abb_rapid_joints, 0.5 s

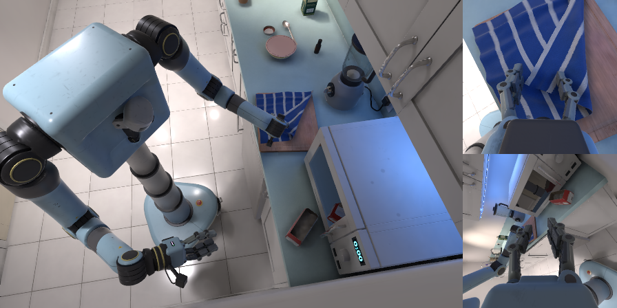R joints 2 9 121 -118 74 13, 453 -90 312, 48 80 -36, 29 -53 -79, 30. L joints 3 23 78 -17 -92 96, 327 560 33, -20 64 -74, 98 19 -10, 62. Torso joints 697. Camera 592 -164 1147, -28 36 -89, 81 59 -2
T_ROB_R: MoveAbsJ [1.8,8.9,120.9,-118.1,74.2,13.3], vmax, fine, tool0;
T_ROB_R: g_MoveTo 30.2;
T_ROB_L: MoveAbsJ [2.8,23.3,78.1,-17.2,-92.3,96.3], vmax, fine, tool0;
T_ROB_L: g_MoveTo 62.0;
Set_torso [696.9];

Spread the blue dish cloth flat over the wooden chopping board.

T_ROB_L: MoveAbsJ [2.3,23.3,78.6,-17.1,-92.5,97.3], vmax, fine, tool0;
T_ROB_L: g_MoveTo 68.2;
